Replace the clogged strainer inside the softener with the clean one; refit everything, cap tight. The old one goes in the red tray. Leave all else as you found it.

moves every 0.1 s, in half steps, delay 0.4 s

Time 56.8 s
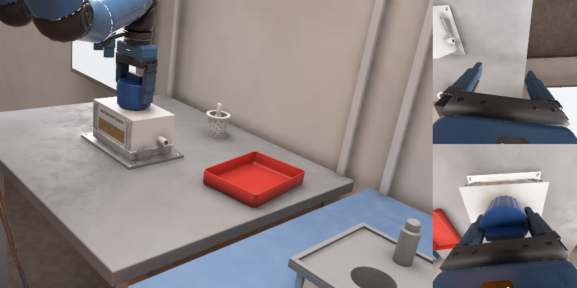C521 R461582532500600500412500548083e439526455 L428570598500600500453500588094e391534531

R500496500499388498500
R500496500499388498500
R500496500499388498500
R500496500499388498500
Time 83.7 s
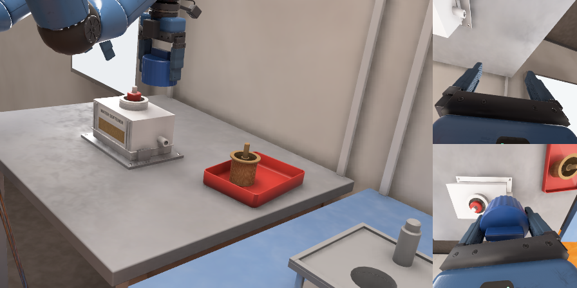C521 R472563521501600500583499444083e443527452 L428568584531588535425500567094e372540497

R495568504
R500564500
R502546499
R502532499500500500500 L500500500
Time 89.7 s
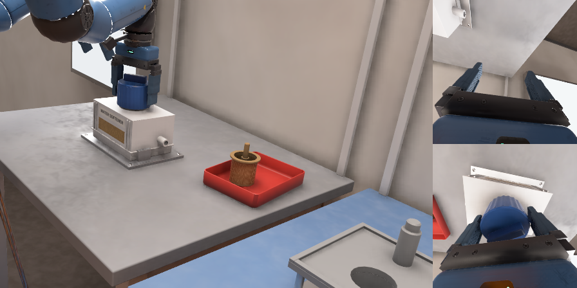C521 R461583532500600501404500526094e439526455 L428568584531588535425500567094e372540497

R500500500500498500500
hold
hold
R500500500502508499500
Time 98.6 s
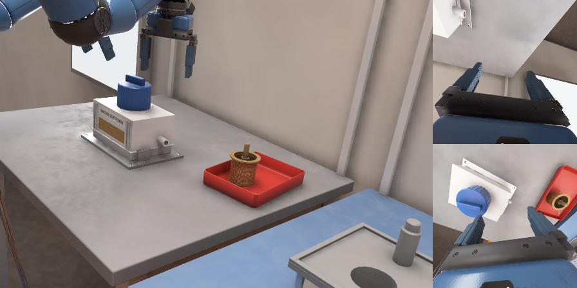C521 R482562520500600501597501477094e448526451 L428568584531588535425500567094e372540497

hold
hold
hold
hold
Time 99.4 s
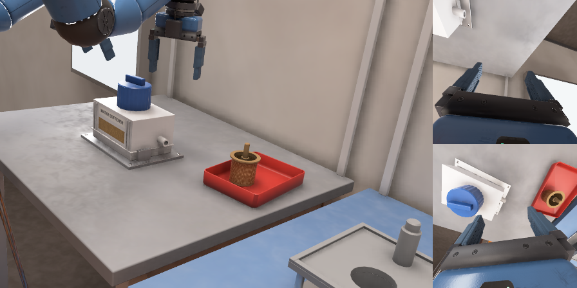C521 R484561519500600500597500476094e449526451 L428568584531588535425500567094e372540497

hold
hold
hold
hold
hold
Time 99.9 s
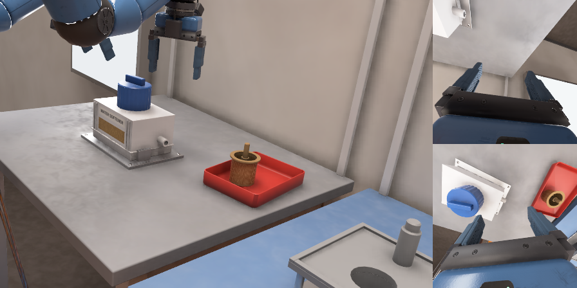C521 R484561519500600500597500476094e449526451 L428568584531588535425500567094e372540497

hold
hold
hold
hold
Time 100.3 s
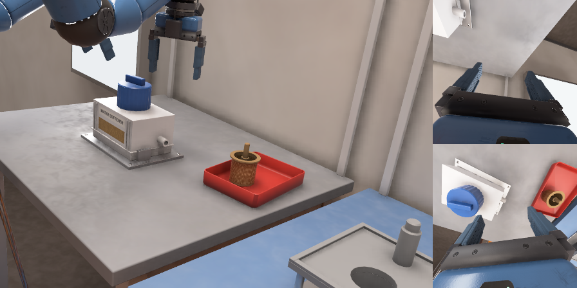C521 R484561519500600500597500476094e449526451 L428568584531588535425500567094e372540497

done
